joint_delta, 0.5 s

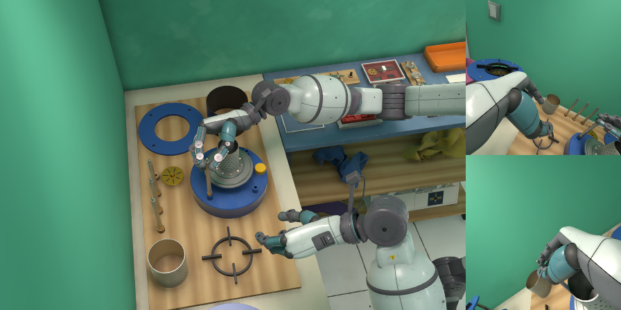R joints 57 38 -15 95 70 -41 56, 874 -230 1037, 30 91 -29, 95 -31 0, 5, tips 21 46 153, 31 70 155, 5 72 154. L joints 67 20 -39 126 7 -95 104, 734 -14 1078, 49 -59 -64, -77 -64 0, 31, tips 21 -23 153, 22 -94 155, 9 -55 93. Torso joints 441. Base. Camera 852 490 2049, -3 -59 -81, -100 7 -1

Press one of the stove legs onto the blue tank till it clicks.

R495498500497503505492495t505531487i498478490m501489496 L500500500500500500500499t500500500i500500500m500500500 B500500500
